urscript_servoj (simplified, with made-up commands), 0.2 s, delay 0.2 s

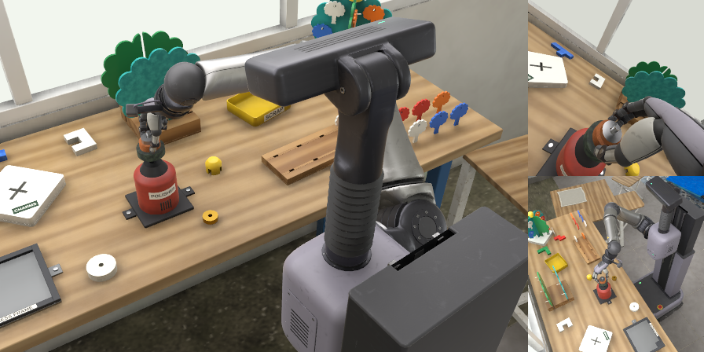R joints 133 19 71 93 -87 -69 93, 527 65 165, 6 25 -97, 97 -24 0, 35, tips 13 15 105, 20 62 106, 5 63 106, -8 34 56. Torso joints 604. Base. Camera -339 426 853, 61 -45 -65, -59 -81 0
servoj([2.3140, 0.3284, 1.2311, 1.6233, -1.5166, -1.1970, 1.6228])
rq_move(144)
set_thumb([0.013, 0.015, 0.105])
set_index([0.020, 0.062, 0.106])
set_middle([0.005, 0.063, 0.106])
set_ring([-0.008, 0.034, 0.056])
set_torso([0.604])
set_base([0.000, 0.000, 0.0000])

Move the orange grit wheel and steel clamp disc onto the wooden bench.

servoj([2.3115, 0.3303, 1.2432, 1.6127, -1.5139, -1.2089, 1.6113])
rq_move(197)
set_thumb([0.014, 0.028, 0.102])
set_index([0.019, 0.060, 0.105])
set_middle([0.005, 0.059, 0.104])
set_ring([-0.008, 0.034, 0.052])
